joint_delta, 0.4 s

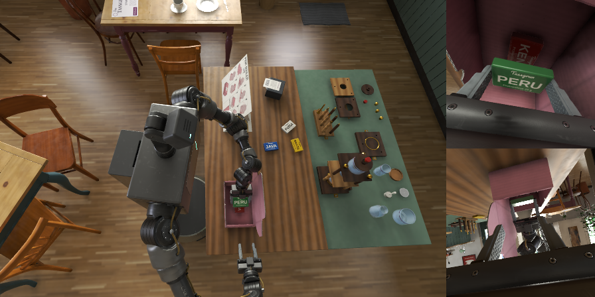R joints 46 57 -72 87 -53 37 15, 418 -266 955, -14 86 -50, -99 -16 0, 56. L joints 36 15 -70 97 -62 -43 59, 377 -28 856, 8 -44 -90, 98 17 0, 89. Torso joints 894. Base. Camera 249 -296 2249, -1 38 -92, 99 12 4

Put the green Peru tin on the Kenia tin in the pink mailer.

R501499499496499503497500 L479491482428575519403490
